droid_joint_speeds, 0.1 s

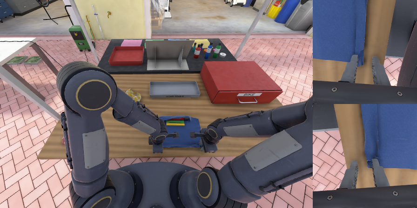R joints 12 15 -1 143 -50 26 -57, 264 -259 32, 0 0 -100, 100 0 0, 26. L joints -45 42 1 127 -32 29 -14, 263 -8 32, 1 0 -100, -100 0 -1, 26. Torso joints 466. Base. Head 0 52. Camera 48 -2 693, 62 0 -78, 0 -100 0

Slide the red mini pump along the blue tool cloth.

[-0.10, -0.15, 0.23, -0.25, 0.45, 0.47, -0.23, 0.72, 0.31, -0.29, 0.22, -0.18, 0.22, 0.46, -0.39, 0.77, -0.001, 0.000, 0.000, 0.00, 0.00, 0.00]
